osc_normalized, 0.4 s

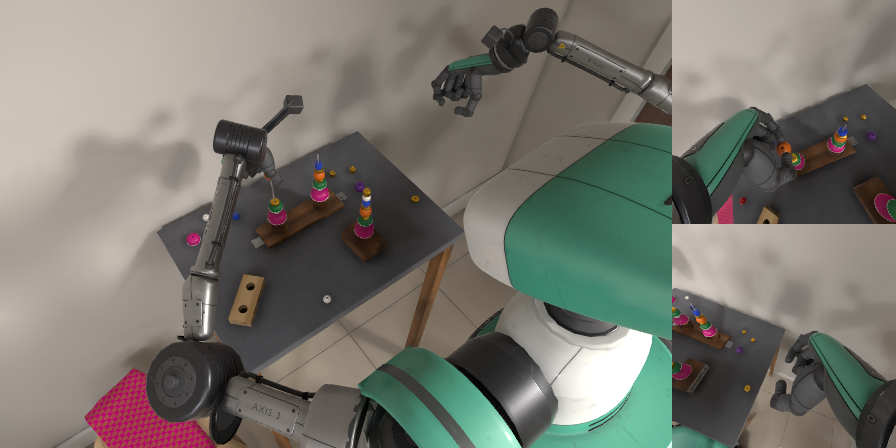R 515 -274 208, -12 41 -90, 99 0 -14, 17, tips 17 24 106, 17 69 108, 7 44 74, -10 40 66, -21 39 60. L 604 99 181, -11 -31 -95, -99 0 12, 8, tips 18 -29 107, 18 -62 108, 7 -43 68, -10 -41 61, -21 -40 55. Base. Camera 39 348 841, 48 -34 -81, -59 -81 -1

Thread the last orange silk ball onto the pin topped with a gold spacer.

[0.000, 0.000, 0.000, 0.000, 0.000, 0.000, 0.64, 0.000, 0.000, 0.000, 0.000, 0.000, 0.000, 0.000, 0.000, 0.000, 0.000, 0.000, 0.000, 0.000, 0.000, 0.000, 0.003, 0.005, -0.075, 0.000, 0.000, 0.000, 0.90, 0.000, 0.000, 0.000, 0.000, 0.000, 0.000, 0.000, 0.000, 0.000, 0.000, 0.000, 0.000, 0.000, 0.000, 0.000, 0.000, 0.000, 0.000]
